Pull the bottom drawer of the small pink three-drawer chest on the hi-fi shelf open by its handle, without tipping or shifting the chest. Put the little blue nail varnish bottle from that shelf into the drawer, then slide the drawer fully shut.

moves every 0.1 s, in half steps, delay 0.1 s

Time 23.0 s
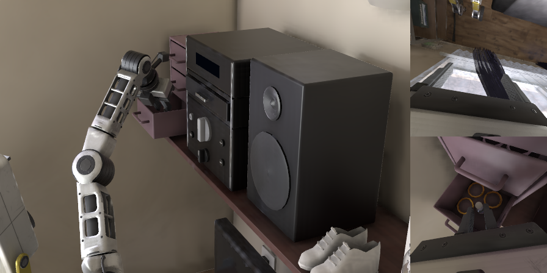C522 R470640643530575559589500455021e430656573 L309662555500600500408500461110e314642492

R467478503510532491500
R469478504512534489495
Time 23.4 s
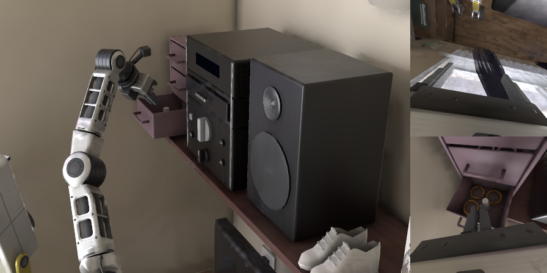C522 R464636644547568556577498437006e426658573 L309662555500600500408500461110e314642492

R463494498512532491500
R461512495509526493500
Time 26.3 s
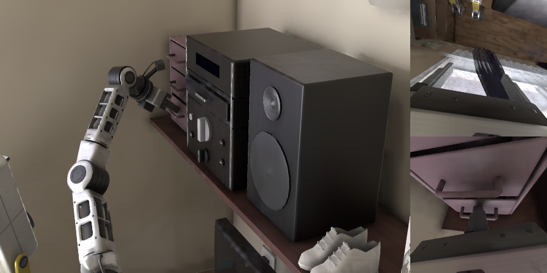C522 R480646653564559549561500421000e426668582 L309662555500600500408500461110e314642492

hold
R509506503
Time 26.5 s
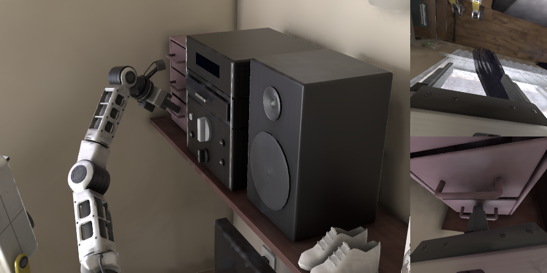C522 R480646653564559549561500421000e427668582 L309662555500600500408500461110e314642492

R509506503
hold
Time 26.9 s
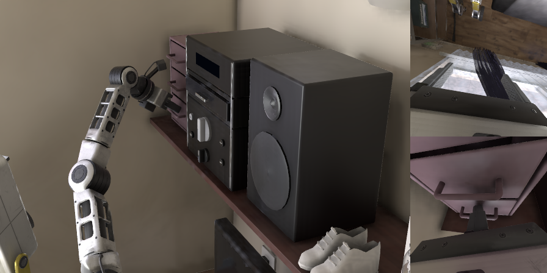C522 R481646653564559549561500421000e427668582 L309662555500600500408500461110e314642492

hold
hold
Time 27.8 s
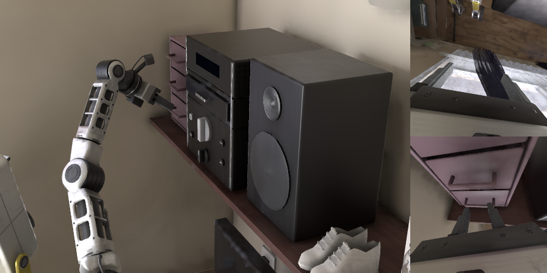C522 R471641647563560549561500421039e422665579 L309662555500600500408500461110e314642492

R446492454498500499509
R461494465
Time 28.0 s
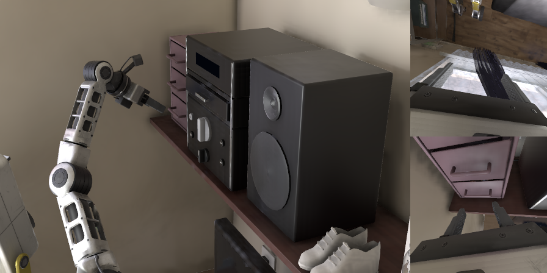C522 R463640640563560549561500421070e412667575 L309662555500600500408500461110e314642492

R476498479
R489500490
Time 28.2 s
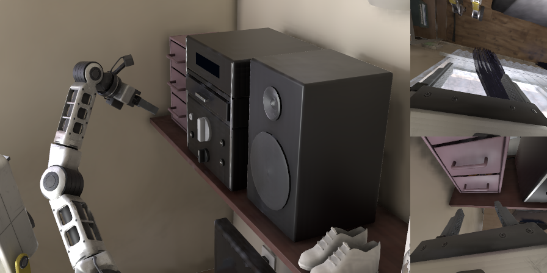C522 R459639637564560549561499421070e410667575 L309662555500600500408500461110e314642492

hold
hold
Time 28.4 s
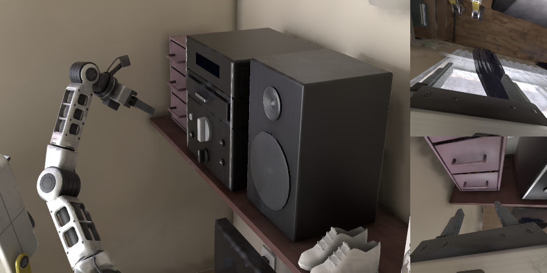C522 R458639636563560549561499421070e409668574 L309662555500600500408500461110e314642492

hold
hold
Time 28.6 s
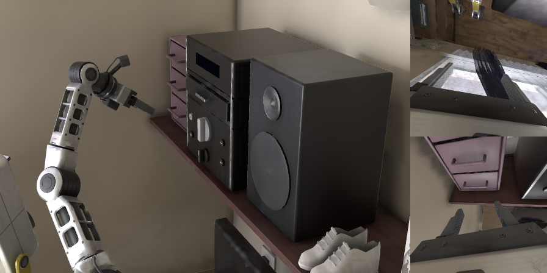C522 R458639636564560549561499421070e409668574 L309662555500600500408500461110e314642492

hold
hold
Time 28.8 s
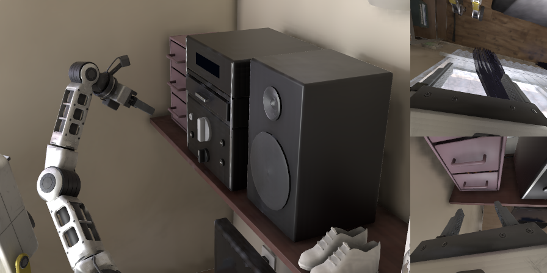C522 R458639636564560549561499421070e409668574 L309662555500600500408500461110e314642492

hold
hold
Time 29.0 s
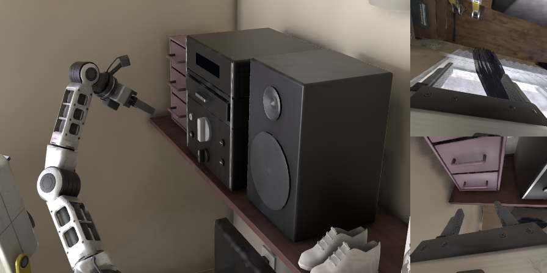C522 R458639636564560549561499421070e409668574 L309662555500600500408500461110e314642492

hold
hold
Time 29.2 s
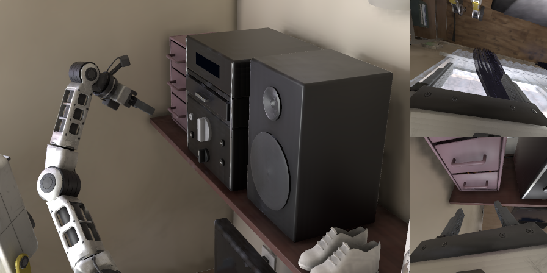C522 R458639636564560549561499421070e409668574 L309662555500600500408500461110e314642492

done
